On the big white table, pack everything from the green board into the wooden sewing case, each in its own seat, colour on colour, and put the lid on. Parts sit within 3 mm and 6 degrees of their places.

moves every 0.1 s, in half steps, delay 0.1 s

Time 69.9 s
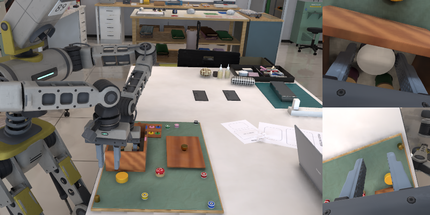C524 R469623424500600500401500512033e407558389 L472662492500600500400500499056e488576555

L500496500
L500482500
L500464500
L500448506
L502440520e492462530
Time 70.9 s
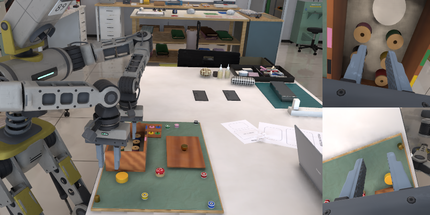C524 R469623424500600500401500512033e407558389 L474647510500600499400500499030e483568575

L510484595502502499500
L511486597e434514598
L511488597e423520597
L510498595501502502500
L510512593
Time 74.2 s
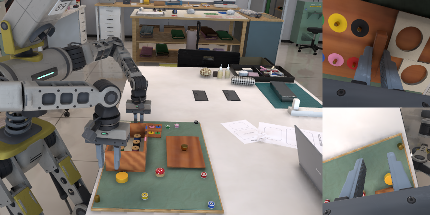C524 R470623424500600500401500512033e407558389 L480663561500600500400500503014e444584619

L498422492501494502500
L500406485501488502500
L497404478500480500500
L496428468500472500500
L495460462500466500500
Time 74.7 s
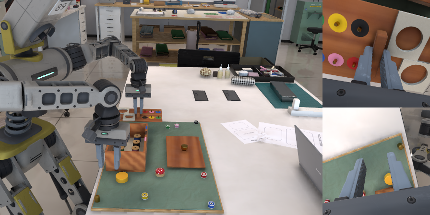C524 R469623424500600500401500512033e407558389 L479642558500600500400500493014e442583620

L496484459500462500500
L495498457500462500500
L494504458500462500500
L494504458500462500500
L495502457498462501500
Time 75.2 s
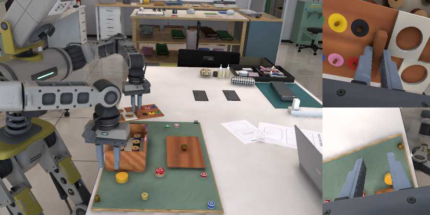C524 R469623424500600500401500512033e407558389 L478637547500600501408500460014e453579614

L495504457498462501500
L495504457500462500500
L494504458500462500500
L494502458500462500500
L494502458500462500500
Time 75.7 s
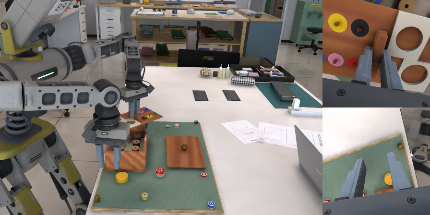C524 R469623424500600500401500512033e407558389 L477638535500600500428500431014e464575606

L495502457500462500500e535480462
L495504457498462501500
L495504457500462500500
L494504458500462500500
L495502457500464500500
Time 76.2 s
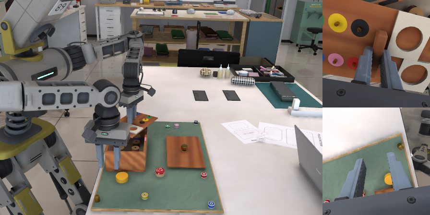C524 R469623424500600500401500512033e407558389 L475639524500600501456500410014e473571595

L495502457498464501500
L494504460498464501500
L495504464499466498500
L496504468499472498500
L496504474500478500500
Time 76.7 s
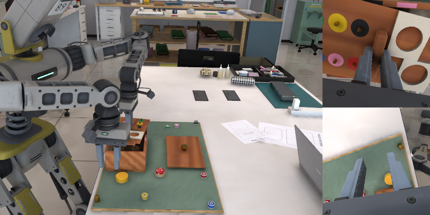C524 R469623424500600500401500512033e407558389 L474640513500600500488500401014e480570583

L497504484500484500500
L499504490500490500500
hold
hold
hold
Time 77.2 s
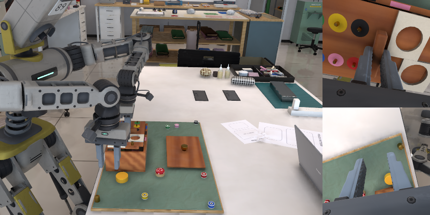C524 R469623424500600500401500512033e407558389 L473641509500600500501500400014e482570578

L498500501497500503500
L498502499495500506500
L499504498495500506500
L500504500497500505500
L500504500
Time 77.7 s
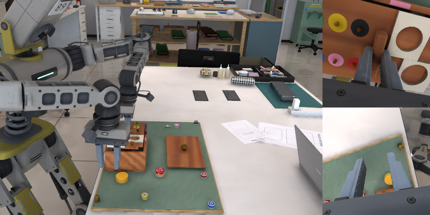C524 R469623424500600500401500512033e407558389 L473642509497600498501498400014e481571580

L500504500
L503504503
L506504506
L506504505501500498500
L502506501503500495500
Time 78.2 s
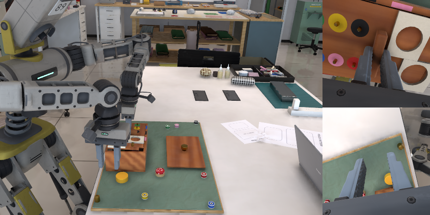C524 R469623424500600500401500512033e407558389 L474643509496600497501497400014e481572581

L501508502504500493500
L501508502505500494500e504490486
L500506500e503492491
hold
hold
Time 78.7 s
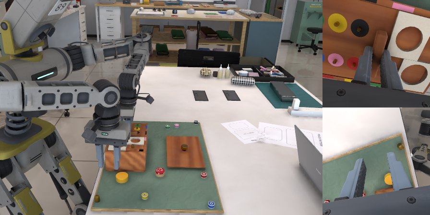C524 R469623424500600500401500512033e407558389 L473645509500600500501500400014e482571579

L500500500
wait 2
L500508500
L500520500
L500530500
L500532500
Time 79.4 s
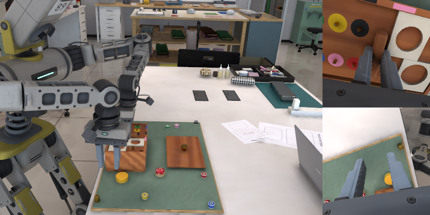C524 R469623424500600500401500512033e407558389 L473647509500600500501500400014e482572578

L500526500
L500516500
hold
hold
hold
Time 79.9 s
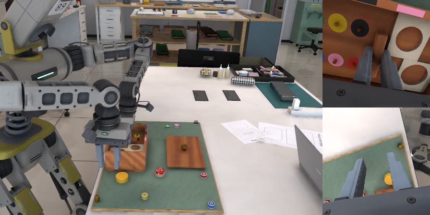C524 R469623424500600500401500512033e407558389 L473653509500600500501500400014e483575577

L500500500499500498510
hold
hold
hold
L500490500
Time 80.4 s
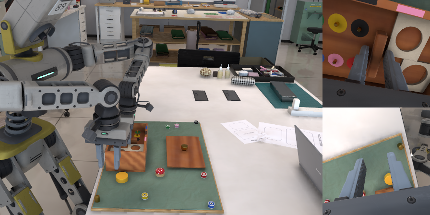C524 R469623424500600500401500512033e407558389 L473653509501600500501500400024e483575577

L500472500
L505456509500504500500
L516448526501510502500
L534460550501518502500
L550482575500528500500
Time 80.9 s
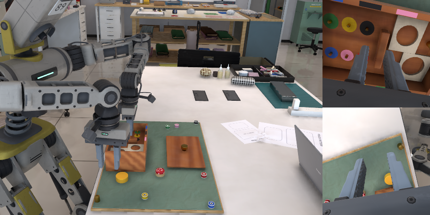C524 R469623424500600500401500512033e407558389 L476643513500600500496500400024e481572582

L560500588500534500513e448508585
L561504592500534500500e447510573
L561506592500534500500
L561508592502536499500
L561514592502536499500
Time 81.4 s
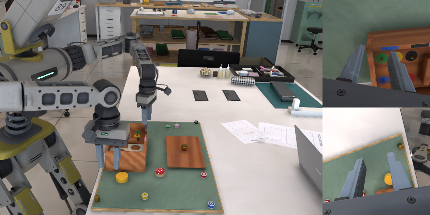C524 R469623424500600500401500512033e407558389 L492643537500600499467499406037e467574602

L560522588502534499500
L558530587502534499500
L556536581501532498500
L549534573499528498500
L541530561500524500500
